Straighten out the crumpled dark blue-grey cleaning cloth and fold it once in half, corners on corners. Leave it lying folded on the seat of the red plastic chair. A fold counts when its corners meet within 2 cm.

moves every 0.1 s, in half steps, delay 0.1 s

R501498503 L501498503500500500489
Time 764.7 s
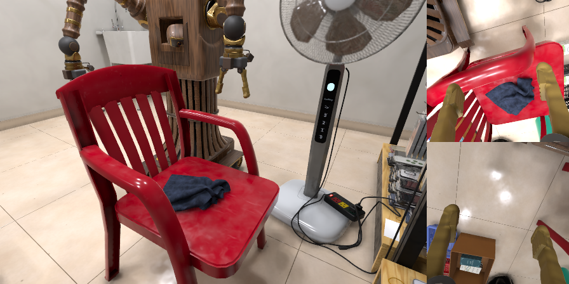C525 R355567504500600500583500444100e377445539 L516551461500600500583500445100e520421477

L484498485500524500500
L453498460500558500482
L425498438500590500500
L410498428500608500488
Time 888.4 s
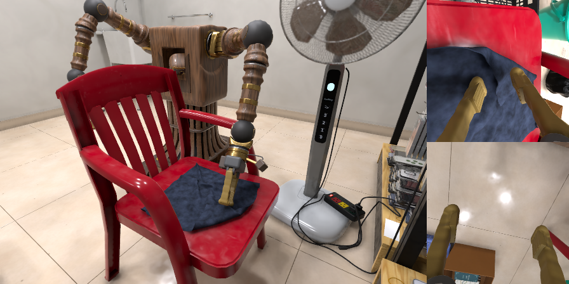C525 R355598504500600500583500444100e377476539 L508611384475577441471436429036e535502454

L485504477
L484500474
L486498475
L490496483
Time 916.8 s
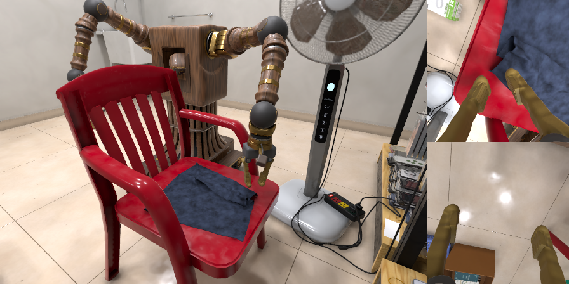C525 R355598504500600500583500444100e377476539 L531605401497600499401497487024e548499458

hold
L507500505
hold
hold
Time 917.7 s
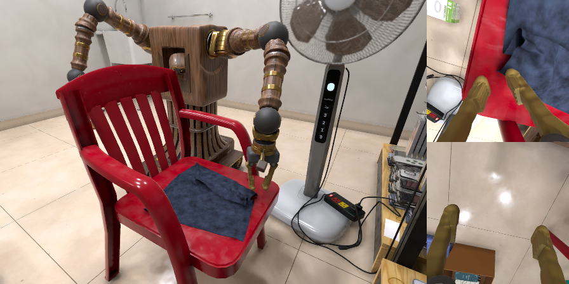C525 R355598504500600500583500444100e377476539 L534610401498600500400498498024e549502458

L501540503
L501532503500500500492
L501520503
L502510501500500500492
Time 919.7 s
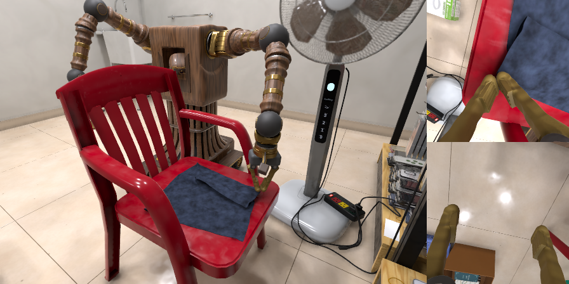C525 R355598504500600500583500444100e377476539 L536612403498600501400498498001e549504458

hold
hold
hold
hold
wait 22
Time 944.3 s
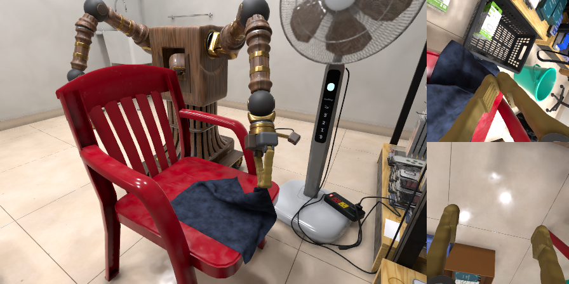C525 R355598504500600500583500444100e377476539 L530588371500579439520440423000e532485457

L475554460485490505500
L476554463485492505500
L477556465485492505500
L479552466488492504500
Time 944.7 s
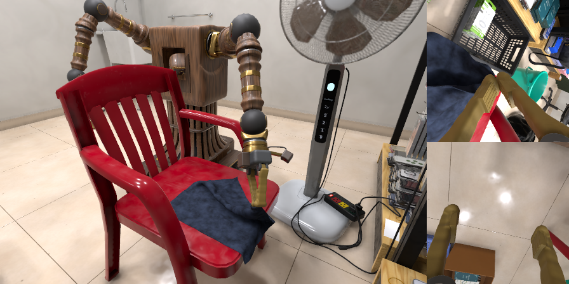C525 R355598504500600500583500444100e377476539 L526597364501574433526435429000e525497453

L485538477490494503500
hold
hold
hold
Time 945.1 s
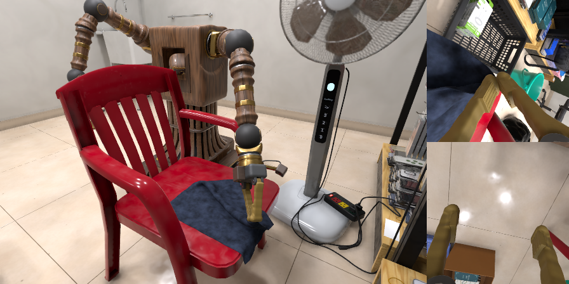C525 R355598504500600500583500444100e377476539 L524604360502571429529432433000e520507452

hold
hold
L497512490498502499500
L492526476494504498500
L491536468492504499500
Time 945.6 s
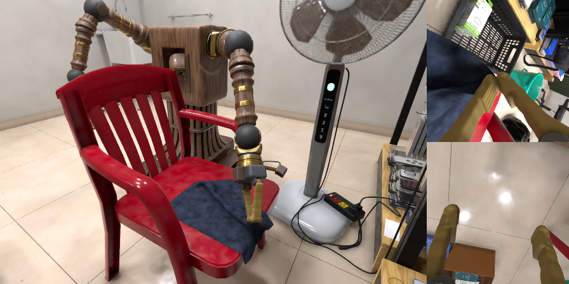C525 R355597504500600500583500444100e377476539 L524604359502570429529431433000e520509452

L489538468490506498500
L491534475
L494530483496502500510
L499516491
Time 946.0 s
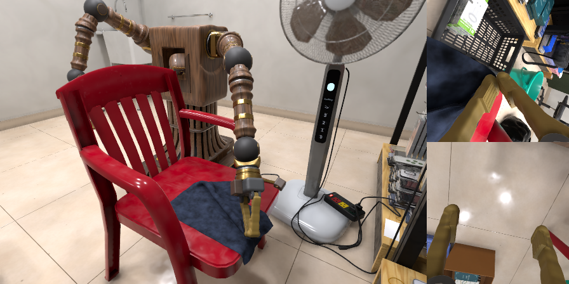C525 R355598504500600500583500444100e377476539 L522611353501567426526428435000e521522452

L501500496500500500512
L500486504
L499476513
L499464525498500499500
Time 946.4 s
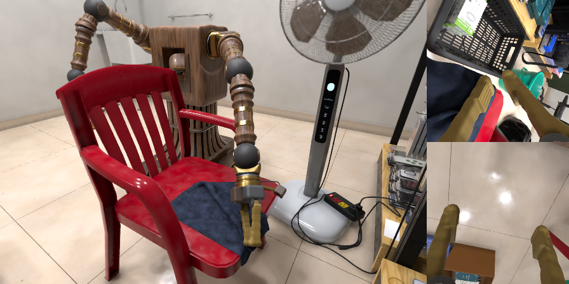C525 R355598504500600500583500444100e377476539 L522613351501567426526428435014e522528453

L499454536
L498450544503502499500
L495450550508506497504
L485458554518514492500
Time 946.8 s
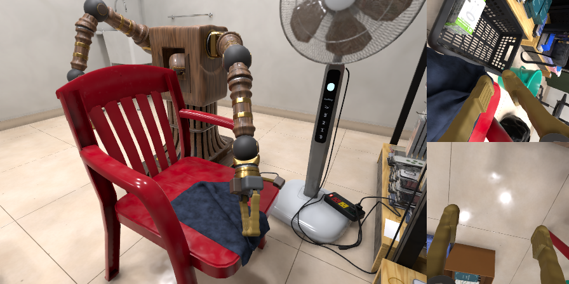C525 R355598504500600500583500444100e377476539 L521607355500567426526428436014e519516452

L475464559527520487507
L467470562534526483500
L464472563537528482510
L462474564539530483500
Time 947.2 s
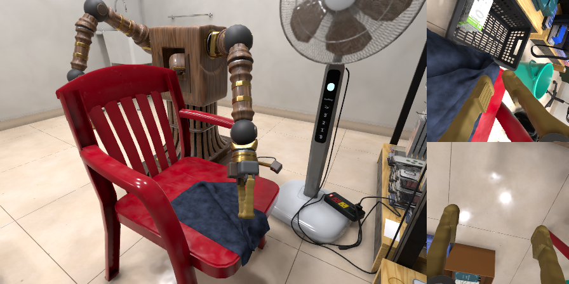C525 R355598504500600500583500444100e377476539 L518602363498575434516435426014e520503452

L461474566539530483509
L458474569539530483500
L454476572540532481500e481480503
L450482573540532481500
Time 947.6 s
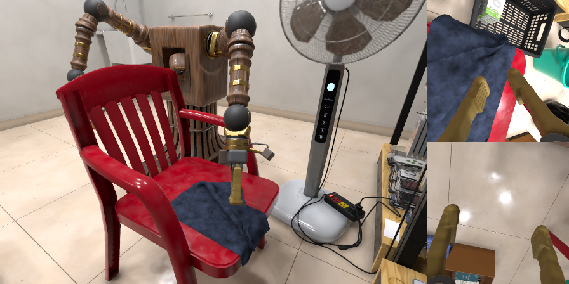C525 R355598504500600500583500444100e377476539 L512598373497587451498451413027e522494453

L445492573539532483500
L441506573537534487500
L437518572534536490503
L429532575533540494500
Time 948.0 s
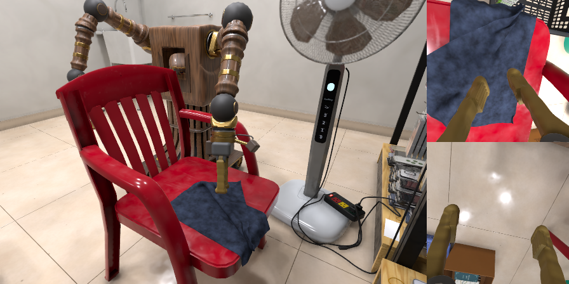C525 R355598504500600500583500444100e377476539 L504597384499596471478471407027e519490454

L421544581532540495500
L417550585532542495500
L418550582530540495500
L439536562522530498500
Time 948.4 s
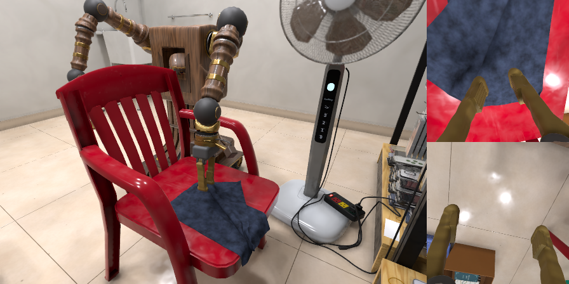C525 R355598504500600500583500444100e377476539 L492603396498599488457489410030e515493453

hold
hold
L497500507
L500498504500500500500
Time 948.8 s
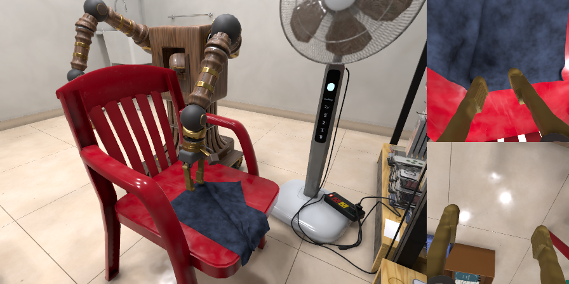C525 R355598504500600500583500444100e377476539 L485608403498600498446498416030e511497453

hold
L501502503
L495520502
L488542502
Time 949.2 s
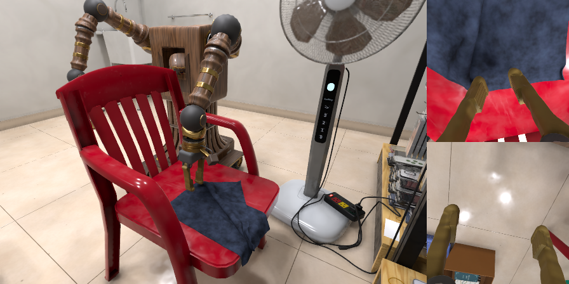C525 R355597504500600500583500444100e377476539 L484608403498600498446498416030e511497453

L488552502
L490546503
L485530511500498500500
L475514520500496500500
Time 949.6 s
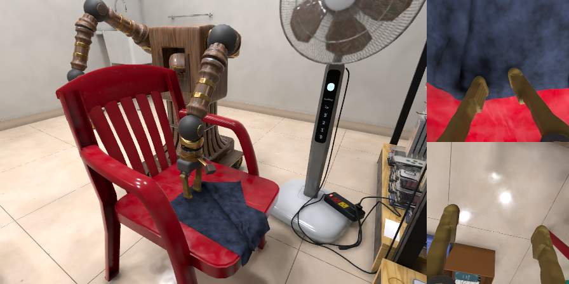C525 R355598504500600500583500444100e377476539 L482616403499600499446498416030e508504452

L467506528498494499500
L463506533500492500500
L460506536500492500500
L460506536499492502500
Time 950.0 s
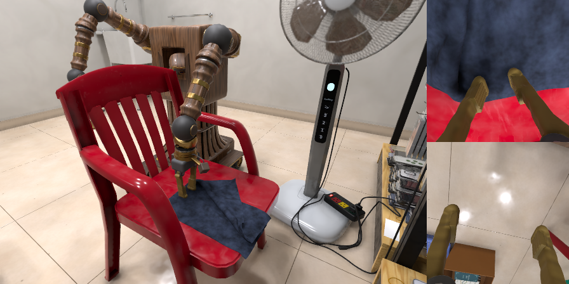C525 R355597505500600500583500444100e377476539 L477616406499600498449498414030e504504453

L460506536499492502500
L460506536499492502500
L460506536500492500500
L463502535500492500500
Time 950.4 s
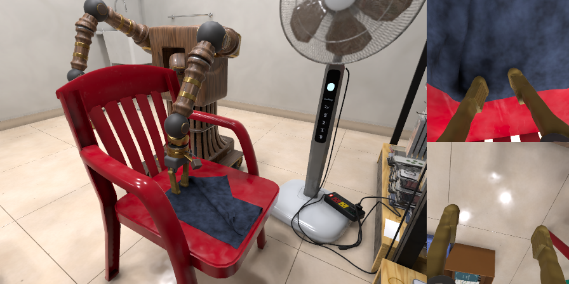C525 R355598505500600500583500444100e377476539 L471616411499600498453498412030e500502454

L476482527
L494458521499496502497
L519442518500500500500
L541438522503504499500
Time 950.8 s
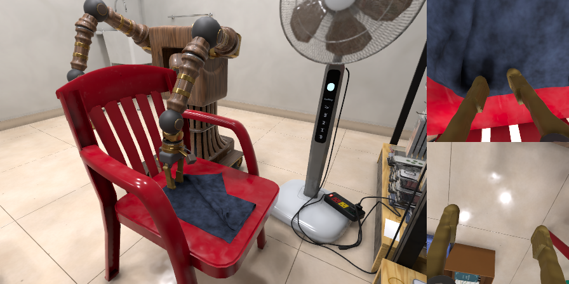C525 R355598504500600500583500444100e377476539 L468613415499600498455498411027e496499455

L569450532508508497500
L593460541510512495500
L610466548512514496500
L616468550515514495497
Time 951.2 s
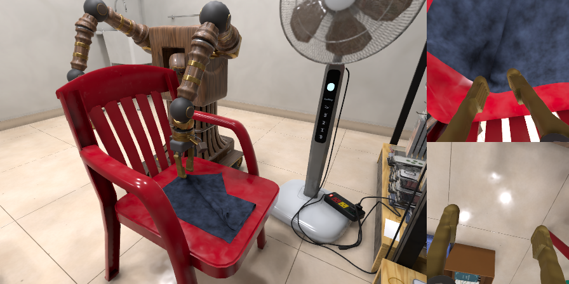C525 R355598504500600500583500444100e377476539 L478606419500600502451502413027e503489456

L618470551515514495500
L613472551515514495500
L583480539
hold
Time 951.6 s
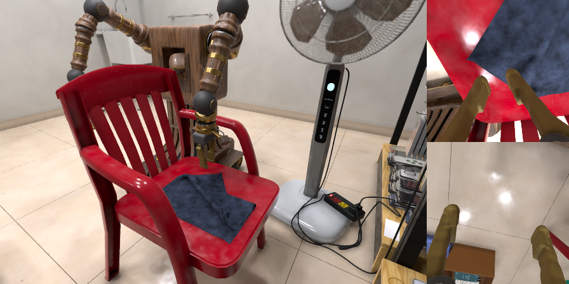C525 R355598504500600500583500444100e377476539 L496601427503600509445509417024e516482457

hold
hold
hold
hold
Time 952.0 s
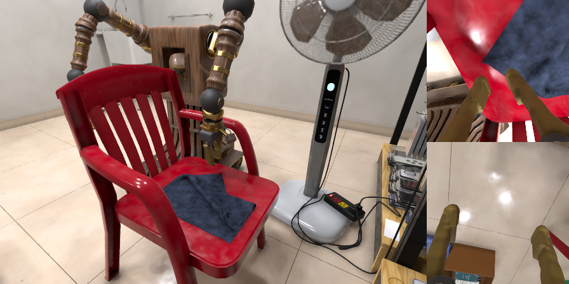C525 R355598504500600500583500444100e377476539 L500601428504599511444511418024e520480458

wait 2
L513518510495504502500
L522536520489508506500
L532552528484512509500
L531558531482514508500
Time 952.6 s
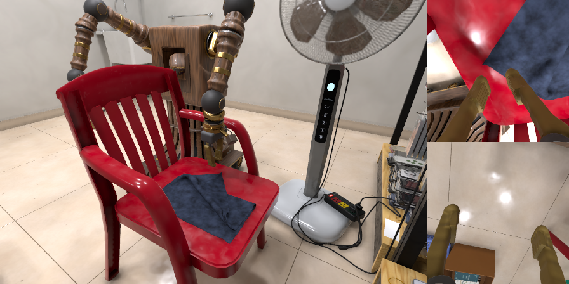C525 R355598504500600500583500444100e377476539 L501603429503600509442509419024e521481457

L529558529484512507500
L522556526487508506500
L516550519
L510540513495502502491
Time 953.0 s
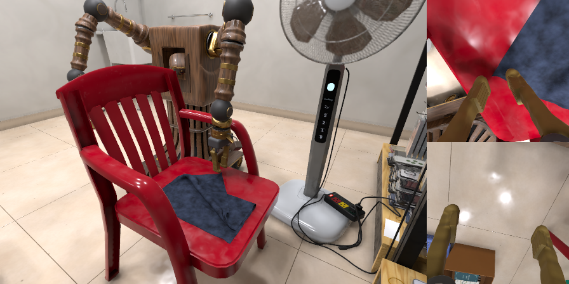C525 R355598504500600500583500444100e377476539 L506612433499600500437500422024e519484456

L506526507
L504514501500500500488
L506506502
L506506500501500498494
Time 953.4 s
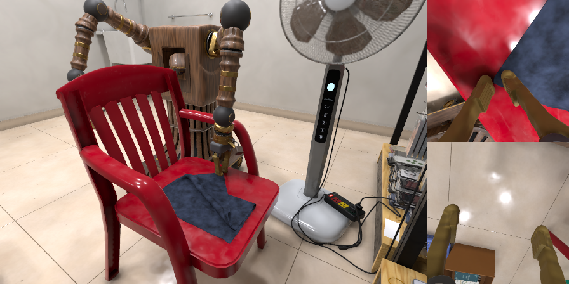C525 R355597505500600500583500444100e377476539 L507617434498600498436497423012e518488455

L506506502501500498494
L503504503501500498495
L500504504
L500502506
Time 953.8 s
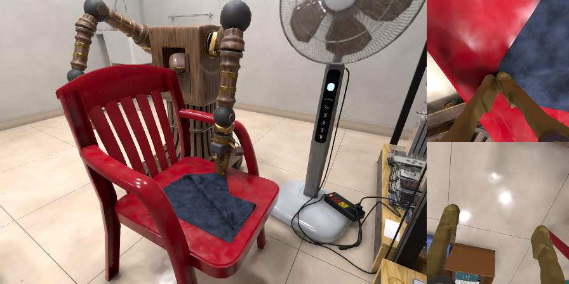C525 R355598505500600500583500444100e377476539 L507617434498600498436497423000e518488455

L496494505
L495484502
L493474497
L491466494
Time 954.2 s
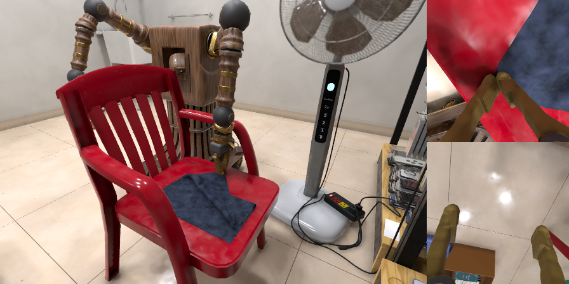C525 R355598504500600500583500444100e377476539 L507617434499600498436498423000e517488455

L490466494
L491468494
L493476497
hold
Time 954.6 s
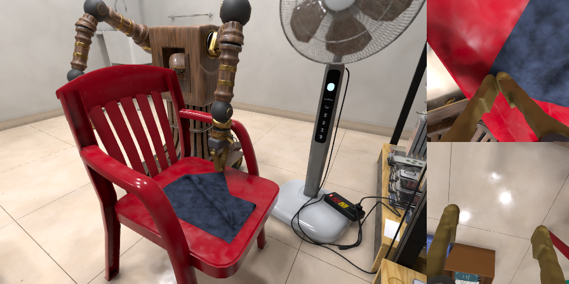C525 R355598504500600500583500444100e377476539 L505612433499600498436498423000e518484456

hold
hold
hold
L504498501503522503510
